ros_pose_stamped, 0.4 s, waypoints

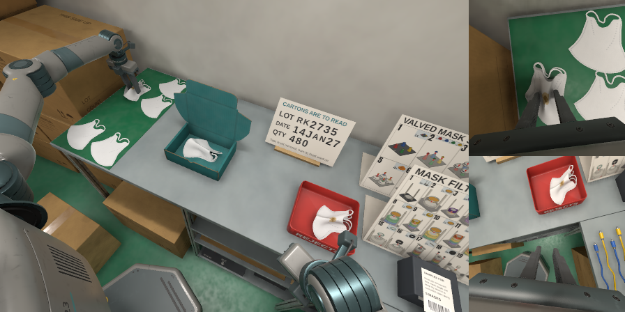R 500 -246 161, 20 15 -97, 9 -99 -14, 31. L 537 817 17, 11 6 -99, 49 -87 0, 36. Base. Camera 296 -205 750, 42 43 -80, 77 -63 7
right_pose: {position: {x: 0.4998, y: -0.2457, z: 0.1606}, orientation: {x: -0.991, y: -0.035, z: -0.102, w: 0.074}}
right_gripper: {position: 0.0308}
left_pose: {position: {x: 0.5375, y: 0.8172, z: 0.0167}, orientation: {x: -0.966, y: -0.252, z: -0.061, w: 0.016}}
left_gripper: {position: 0.0361}
base: {forward: 0.0000, left: 0.0000, turn_left: 0.000}

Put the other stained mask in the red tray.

right_pose: {position: {x: 0.5000, y: -0.2449, z: 0.1609}, orientation: {x: -0.991, y: -0.035, z: -0.102, w: 0.074}}
left_pose: {position: {x: 0.5341, y: 0.8158, z: 0.0106}, orientation: {x: -0.966, y: -0.252, z: -0.059, w: 0.016}}
left_gripper: {position: 0.0198}
base: {forward: -0.0001, left: -0.0002, turn_left: 0.000}
